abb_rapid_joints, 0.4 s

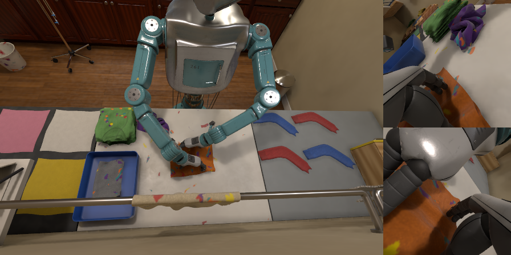R joints 71 17 -77 56 95 -50 -66, 591 -53 16, 19 -1 -98, 4 100 0, 96, tips 15 -9 124, 21 102 125, 4 102 126. L joints 77 12 -97 73 94 -41 -34, 479 -57 15, 0 -1 -100, -6 100 -1, 96, tips 15 8 124, 21 -102 125, 4 -102 125. Torso joints 301. Base. Camera 800 -139 905, -44 9 -89, 4 100 9
T_ROB_R: MoveAbsJ [70.9,17.3,-77.4,55.9,94.6,-50.0,-66.0], vmax, fine, tool0;
T_ROB_R: g_MoveTo 95.8;
T_ROB_R: Set_thumb [14.8,-8.6,124.1];
T_ROB_R: Set_index [21.3,102.4,125.0];
T_ROB_R: Set_middle [4.1,102.1,125.5];
T_ROB_L: MoveAbsJ [77.4,12.3,-96.9,73.3,94.3,-40.5,-33.6], vmax, fine, tool0;
T_ROB_L: g_MoveTo 95.5;
T_ROB_L: Set_thumb [15.2,8.3,124.1];
T_ROB_L: Set_index [21.0,-102.2,124.9];
T_ROB_L: Set_middle [4.1,-102.2,125.1];
Set_torso [301.1];
Set_base [0.0,0.0,0.0];

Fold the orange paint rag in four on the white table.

T_ROB_R: MoveAbsJ [72.2,18.3,-77.3,58.3,94.0,-51.1,-63.7], vmax, fine, tool0;
T_ROB_R: g_MoveTo 96.0;
T_ROB_R: Set_thumb [14.9,-8.6,124.3];
T_ROB_R: Set_index [21.7,101.6,125.2];
T_ROB_R: Set_middle [4.1,102.8,125.5];
T_ROB_L: MoveAbsJ [79.7,13.0,-97.9,75.2,95.3,-40.6,-31.9], vmax, fine, tool0;
T_ROB_L: Set_thumb [15.2,8.6,123.8];
T_ROB_L: Set_index [21.4,-102.5,124.7];
T_ROB_L: Set_middle [4.1,-101.8,125.3];
Set_base [-0.1,0.2,0.0];
